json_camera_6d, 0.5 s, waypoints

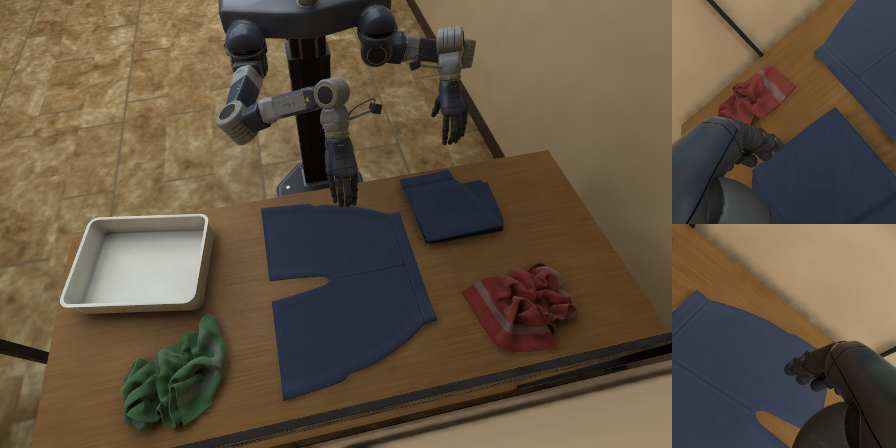R 30 -107 956, 1 50 86, 19 85 -50, 96, tips 15 -12 123, 21 106 124, 4 106 125, -13 107 122, -28 104 102. L 320 -297 1094, 1 50 86, -19 -85 50, 96, tips 15 12 123, 21 -106 124, 4 -106 125, -13 -107 122, -28 -104 102. Base. Camera 1079, -1 -50 -86
{"right": {"position": [0.030, -0.107, 0.956], "rotation": [0.981, -0.171, 0.086, 0.191, 0.847, -0.496], "gripper": 0.096, "thumb": [0.015, -0.012, 0.123], "index": [0.021, 0.106, 0.124], "middle": [0.004, 0.106, 0.125], "ring": [-0.013, 0.107, 0.122], "little": [-0.028, 0.104, 0.102]}, "left": {"position": [0.320, -0.297, 1.094], "rotation": [-0.982, 0.171, -0.087, -0.191, -0.847, 0.496], "gripper": 0.096, "thumb": [0.015, 0.012, 0.123], "index": [0.021, -0.106, 0.124], "middle": [0.004, -0.106, 0.125], "ring": [-0.013, -0.107, 0.122], "little": [-0.028, -0.104, 0.102]}, "base": [0.000, 0.000, 0.000]}

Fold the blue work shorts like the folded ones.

{"right": {"position": [0.029, -0.107, 0.956], "rotation": [0.981, -0.172, 0.085, 0.191, 0.847, -0.497], "gripper": 0.096, "thumb": [0.015, -0.012, 0.123], "index": [0.021, 0.106, 0.124], "middle": [0.004, 0.106, 0.125], "ring": [-0.013, 0.107, 0.122], "little": [-0.028, 0.104, 0.102]}, "left": {"position": [0.319, -0.297, 1.094], "rotation": [-0.982, 0.171, -0.085, -0.191, -0.847, 0.497], "gripper": 0.096, "thumb": [0.015, 0.012, 0.123], "index": [0.021, -0.106, 0.124], "middle": [0.004, -0.106, 0.125], "ring": [-0.013, -0.107, 0.122], "little": [-0.028, -0.104, 0.102]}, "base": [0.046, -0.008, 0.002]}
